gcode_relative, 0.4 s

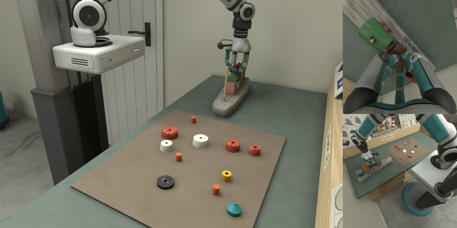R 541 378 945, -2 0 -100, 11 99 0, 9, tips 0 -12 145, 11 -4 146, 8 10 146, -7 10 145, -11 -3 146. Base. Camera 741 -794 1292, -36 82 -44, 91 41 1

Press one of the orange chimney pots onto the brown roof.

G91 G1 X-0.7 Y-0.7 Z-0.8 A0.0 B0.0 C0.0 S11.2
M100 (thumb) 0.0 -27.1 19.9
M100 (index) 36.9 -12.1 32.9
M100 (middle) 23.8 32.2 33.0
M100 (ring) -22.1 30.8 31.5
M100 (little) -37.5 -12.5 32.8
